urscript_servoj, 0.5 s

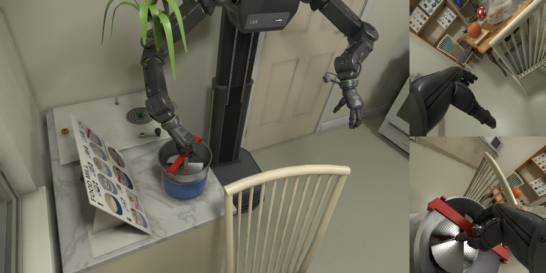R joints 7 57 -14 74 92 -55 -63, 463 -446 171, 1 -1 -100, 73 68 0, 28, tips 13 18 104, 20 58 106, 5 59 105, -9 36 47, -18 35 43. L joints 47 44 -66 108 27 -72 62, 534 159 256, 0 0 -100, -100 0 0, 81, tips 13 10 103, 18 -89 104, 3 -89 105, -11 -90 102, -24 -88 86. Torso joints 937. Base. Camera 1179 -667 898, -70 28 -65, 33 94 6
servoj([0.1227, 0.9948, -0.2387, 1.2956, 1.6091, -0.9618, -1.1068]) # right
rq_move(168) # right
set_thumb([0.013, 0.018, 0.104]) # right
set_index([0.020, 0.058, 0.106]) # right
set_middle([0.005, 0.059, 0.105]) # right
set_ring([-0.009, 0.036, 0.047]) # right
set_little([-0.018, 0.035, 0.043]) # right
servoj([0.8278, 0.7645, -1.1597, 1.8772, 0.4787, -1.2534, 1.0838]) # left
rq_move(0) # left
set_thumb([0.013, 0.010, 0.103]) # left
set_index([0.018, -0.089, 0.104]) # left
set_middle([0.003, -0.089, 0.105]) # left
set_ring([-0.011, -0.090, 0.102]) # left
set_little([-0.024, -0.088, 0.086]) # left
set_torso([0.937])
set_base([0.000, 0.000, 0.0000])

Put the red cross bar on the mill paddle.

servoj([0.1257, 0.9954, -0.2380, 1.2919, 1.6036, -0.9584, -1.0888]) # right
rq_move(217) # right
set_thumb([0.014, 0.041, 0.098]) # right
set_index([0.018, 0.046, 0.103]) # right
set_middle([0.005, 0.048, 0.101]) # right
set_little([-0.018, 0.035, 0.042]) # right
servoj([0.8277, 0.7642, -1.1599, 1.8779, 0.4782, -1.2542, 1.0843]) # left
set_base([0.000, 0.000, 0.0001])
